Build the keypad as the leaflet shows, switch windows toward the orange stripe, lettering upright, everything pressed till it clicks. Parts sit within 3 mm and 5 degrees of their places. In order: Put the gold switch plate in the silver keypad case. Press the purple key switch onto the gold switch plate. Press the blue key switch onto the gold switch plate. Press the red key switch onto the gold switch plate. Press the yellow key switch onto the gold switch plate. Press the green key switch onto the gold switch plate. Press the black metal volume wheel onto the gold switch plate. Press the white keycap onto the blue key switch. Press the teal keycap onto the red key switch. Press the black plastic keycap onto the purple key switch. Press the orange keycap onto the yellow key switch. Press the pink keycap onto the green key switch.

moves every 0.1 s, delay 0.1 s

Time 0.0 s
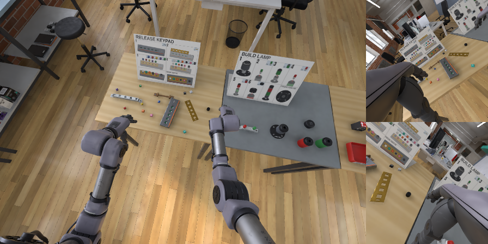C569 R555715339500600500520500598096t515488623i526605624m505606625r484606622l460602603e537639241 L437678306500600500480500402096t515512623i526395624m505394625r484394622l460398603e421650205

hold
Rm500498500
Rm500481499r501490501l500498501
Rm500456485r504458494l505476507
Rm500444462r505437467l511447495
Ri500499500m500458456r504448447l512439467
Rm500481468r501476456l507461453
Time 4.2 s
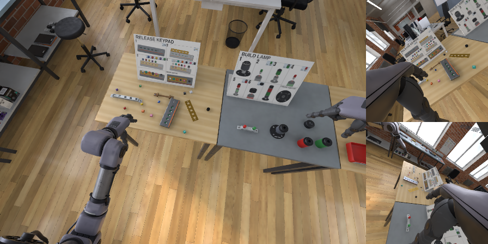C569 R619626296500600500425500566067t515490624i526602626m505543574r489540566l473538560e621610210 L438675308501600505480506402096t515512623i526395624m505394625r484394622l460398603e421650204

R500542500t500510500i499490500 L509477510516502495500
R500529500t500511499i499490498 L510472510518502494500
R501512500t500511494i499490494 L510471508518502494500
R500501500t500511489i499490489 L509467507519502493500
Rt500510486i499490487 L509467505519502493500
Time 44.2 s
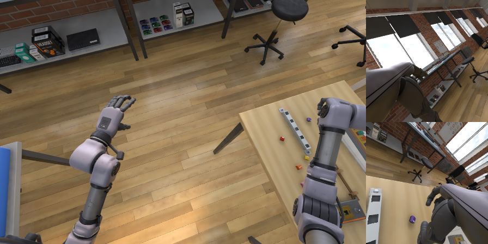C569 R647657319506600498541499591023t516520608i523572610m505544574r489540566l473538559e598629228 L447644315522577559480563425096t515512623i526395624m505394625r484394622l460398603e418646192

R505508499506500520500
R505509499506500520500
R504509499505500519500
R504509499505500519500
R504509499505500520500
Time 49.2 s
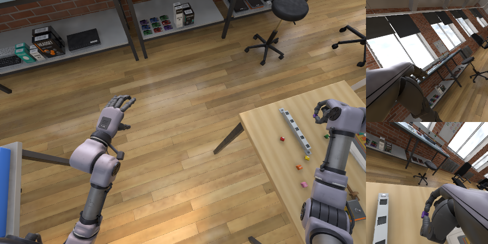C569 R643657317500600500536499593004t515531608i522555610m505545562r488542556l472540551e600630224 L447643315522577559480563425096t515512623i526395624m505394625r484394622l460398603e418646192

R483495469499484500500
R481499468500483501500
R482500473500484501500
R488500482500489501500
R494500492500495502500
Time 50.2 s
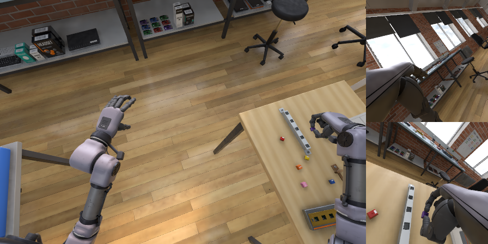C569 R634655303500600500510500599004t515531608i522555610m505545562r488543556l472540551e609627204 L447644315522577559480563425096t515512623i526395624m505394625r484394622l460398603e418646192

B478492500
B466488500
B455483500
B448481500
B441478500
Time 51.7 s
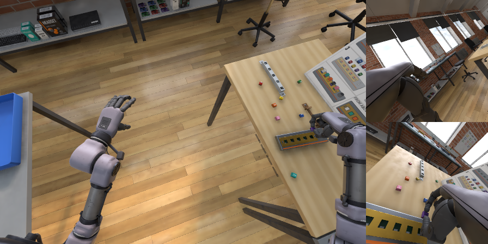C569 R635655303500600500510500599004t515531608i522555610m505545562r488543556l472540551e609627204 L447644315522577559480563425096t515512623i526395624m505394625r484394622l460398603e418646192

hold
hold
hold
hold
hold
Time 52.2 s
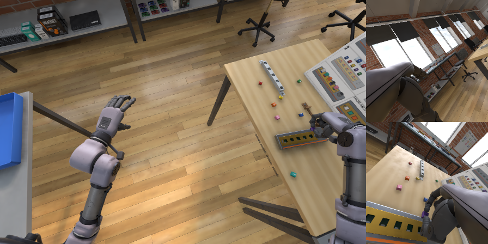C569 R634655303500600500510500599004t515531608i522555610m505545562r488543556l472540551e609627204 L447644315522577559480563425096t515512623i526395624m505394625r484394622l460398603e418646192

hold
R497504495500497500500
R494508489500494500500
R492511486500493500500
R492510488500493500500
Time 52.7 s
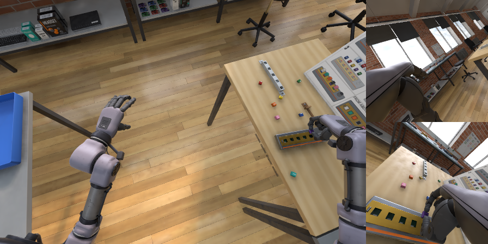C569 R632658300500600500504500600004t515531608i522555610m505545562r488543556l472540551e611626199 L447644315522577559480563425096t515512623i526395624m505394625r484394622l460398603e418646192

R495507492
hold
hold
hold
R500504500500499500500
R499508499
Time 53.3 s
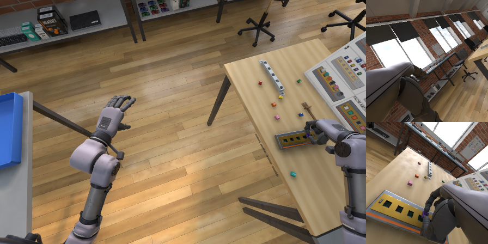C569 R631660298500600500500500600003t515531608i522555610m505545562r488543556l472540551e611625196 L447644315522577559480563425096t515512623i526395624m505394625r484394622l460398603e418646192

R499509499
R499507499
R500506500
R500504500
R500503500
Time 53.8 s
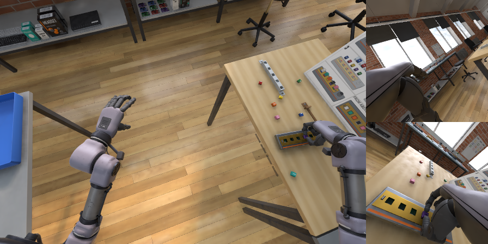C569 R631664297500600500499500600004t515531608i522555610m505545562r488543556l472540551e610627196 L447644315522577559480563425096t515512623i526395624m505394625r484394622l460398603e418646192

R500502500
R500502500
hold
hold
R500502500
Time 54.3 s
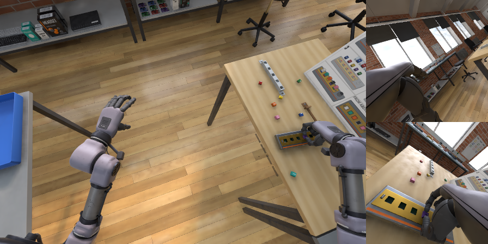C569 R631664297500600500499500600003t515532608i522555610m505545562r488543556l472540551e609627196 L447644315522577559480563425096t515512623i526395624m505394625r484394622l460398603e418646192

R500504500
R499506499t502509497i499490494
R499507499
R499509498
R498510498
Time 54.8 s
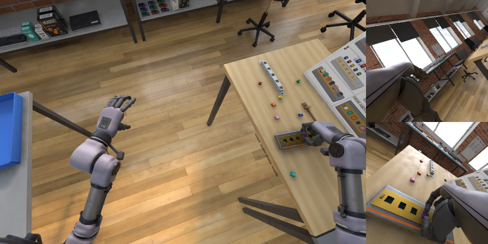C569 R631665298500600501499499600004t515530608i522554609m505545562r488543556l472540551e609628196 L447644315522577559480563425096t515512623i526395624m505394625r484394622l460398603e418646192

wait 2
R498506498
R499504498
R499502499
R499501499
hold
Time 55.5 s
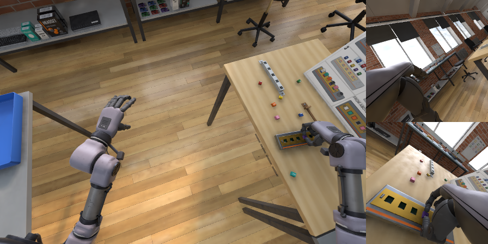C569 R631665298500600500499500600004t515531609i522554609m505545562r488543556l472540551e609628196 L447644315522577559480563425096t515512623i526395624m505394625r484394622l460398603e418646192

hold
R500501499t502507497i500493496
R500500499t501502499i500498499
Rt500499500i500501500
R499498499
R499496500t500498500i500501500
R500493500t500498500i500501500
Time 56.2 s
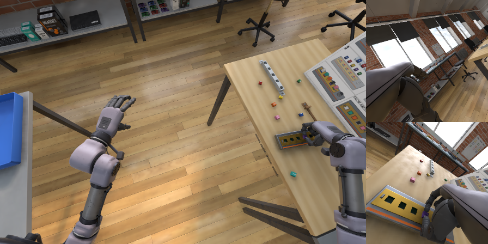C569 R631664297500600500499500600005t516530609i522556610m505545562r488543556l472540551e610627196 L447644315522577559480563425096t515512623i526395624m505394625r484394622l460398603e418646192

R501490500t500496500i500503500m500500501
R501486502t500494500i501509500m500499505r500498505l500499504
R502483510500499500500t500492500i501512500m500498507r500497506l500499505
R504481521t500492501i501513500m500498508r500497507l500499506
R507487533500498501500t500494500m500500506r500499506l500499505
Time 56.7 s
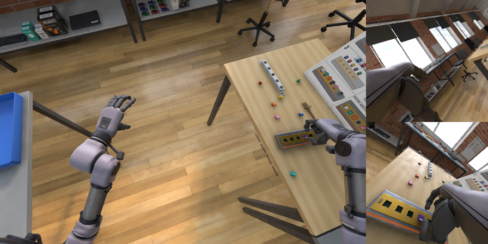C569 R632658300500600500498500600017t515523609i523566610m505543568r489540561l473539555e610626202 L447644315522577559480563425096t515512623i526395624m505394625r484394622l460398603e418646192

R509496542500498500500t500498500m500501505l500499504
R509509546500498500500t500501499
R508518545500498500500
R506521536500498499500
R505518525
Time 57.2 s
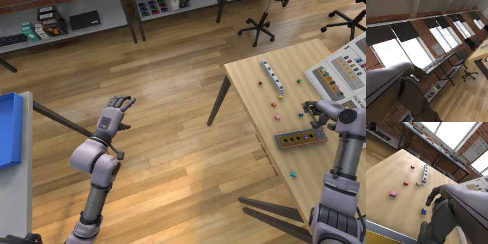C569 R636660321498600500495500600023t515520608i523572610m505544574r489540565l473538559e600626230 L447644315522577560480563425096t515512623i526395624m505394625r484394622l460398603e418646192

R503511513
R501505504500500499500
hold
hold
R501504499t500502500i500498500
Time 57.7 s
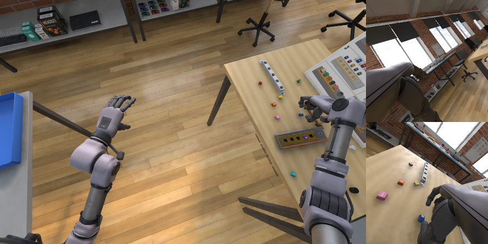C569 R637664326500600500494500600023t515520608i523572610m505544574r489540565l473538559e598626234 L447644315522577559480563425096t515512623i526395624m505394625r484394622l460398603e418646192

R502508498500499500500t500505500i500495500
R501510498
R500510499i500495500
R499508500i500495500
R500506500t500501500i500495500
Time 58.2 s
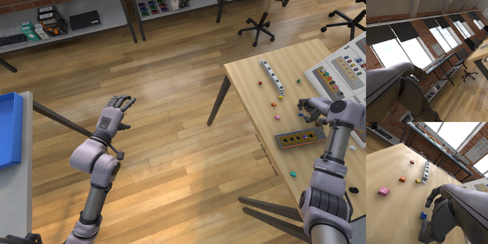C569 R637668325499600500493500600015t516525608i523566610m505544574r489540565l473538559e597626234 L447644315522577559480563425096t515512623i526395624m505394625r484394622l460398603e418646192

Rt500502500i500495500
Rt500503500i500495500
Rt500504500i500495500
Rt500504500i500495500
Rt500504500i500495500
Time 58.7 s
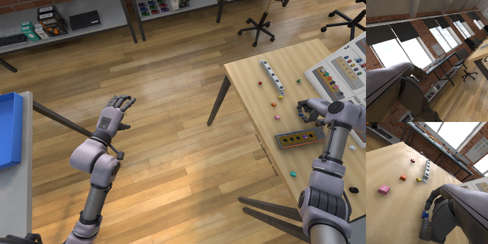C569 R637669325500600500493500600007t516529608i522559610m505544574r489540565l473538559e597626234 L447644315522577559480563425096t515512623i526395624m505394625r484394622l460398603e418646192

Rt500504500i500495500
Rt500504500i500495500
Rt500501499i500498498
Rt501504497i500495496m500500498r500501498l500500498
Rt501508496i499492494m500500497r500500497
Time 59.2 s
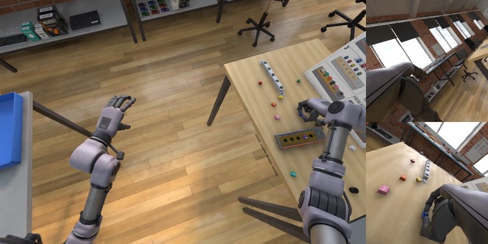C569 R637668325500600500493500600003t515531609i522555610m505544574r489540565l473538559e597626234 L447644315522577559480563425096t515512623i526395624m505394625r484394622l460398603e418646192

Rm500500497l500500497
Rt501510496i499491495m500500497r500500497
Rm500500497r500500497l500500498
Rm500500497l500500498
Rm500500497r500501497l500500498
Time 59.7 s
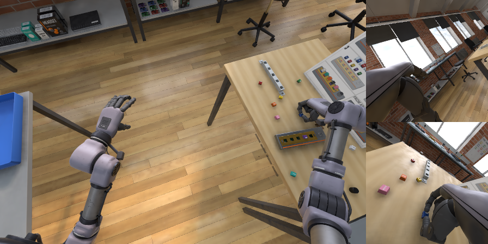C569 R637669325500600500493500600003t515531608i522555610m505544569r489540561l473538556e597626234 L447644315522577559480563425096t515512623i526395624m505394625r484394622l460398603e418646192

hold
Rm500500497r500501497l500501498
hold
R500499500m500500497r500501498l500501498
R500497500
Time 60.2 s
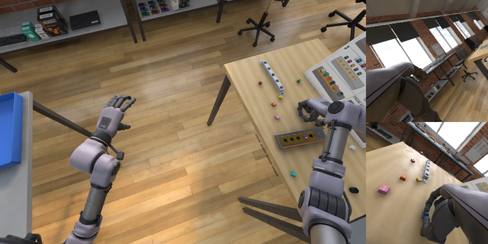C569 R637669325500600500493500600003t515531608i522555610m505544565r488541557l473539553e597626234 L447644315522577559480563425096t515512623i526395624m505394625r484394622l460398603e418646192

R500493500
R500488500m500501499r500501499l500501499
R500481500501505500500
R499477500500510500500
R498476500500515500500
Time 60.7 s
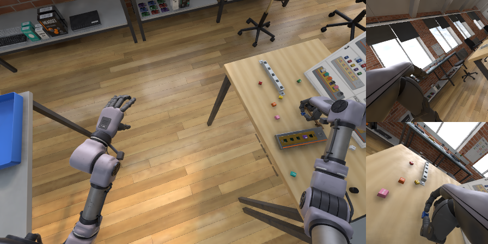C569 R637662325500600500497500600004t515531608i522555610m505545563r488543555l472540551e598626233 L447644315522577559480563425096t515512623i526395624m505394625r484394622l460398603e418646192

R497478501500518500500
R497487501500520500500
R497495500500520500500
R496500500500520500500
R496501500500520500500
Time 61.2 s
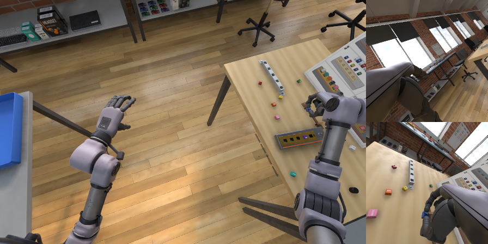C569 R636655325500600500530500595004t515531608i522555610m505545563r488543555l472540551e593630233 L447644315522577559480563425096t515512623i526395624m505394625r484394622l460398603e418646192

R495500501499519500500
R495500501499520500500
R495500501500519500500
R495500500500519500500
R494500500500520499500
